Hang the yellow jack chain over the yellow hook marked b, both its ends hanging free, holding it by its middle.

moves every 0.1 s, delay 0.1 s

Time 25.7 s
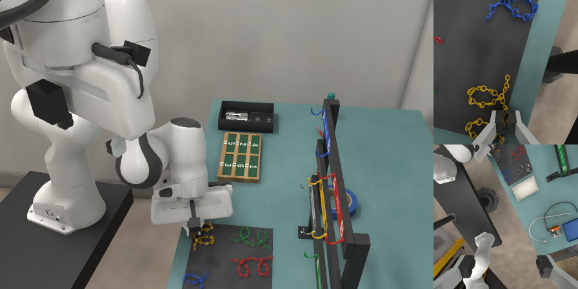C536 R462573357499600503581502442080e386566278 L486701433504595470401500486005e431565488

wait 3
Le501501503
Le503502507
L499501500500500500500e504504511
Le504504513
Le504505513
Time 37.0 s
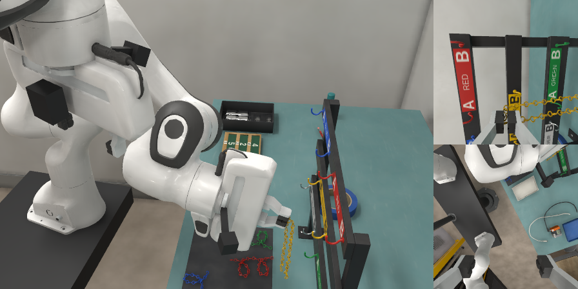C536 R462573357499600503581502442080e386566278 L531628375593517468484599506005e416561459

hold
hold
hold
hold
hold
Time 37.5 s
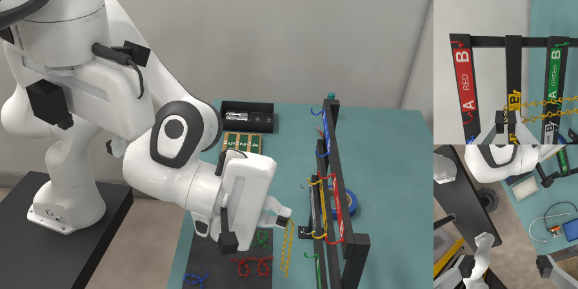C536 R462573357499600503581502442080e386566278 L531628375593517468484599506005e416561459

hold
hold
hold
hold
hold
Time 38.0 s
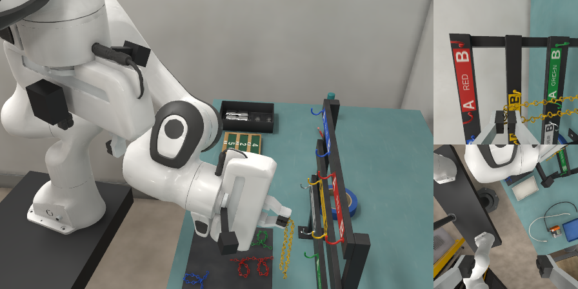C536 R462573357499600503581502442080e386566278 L531628375593517468484599506005e416561459

hold
hold
hold
hold
hold
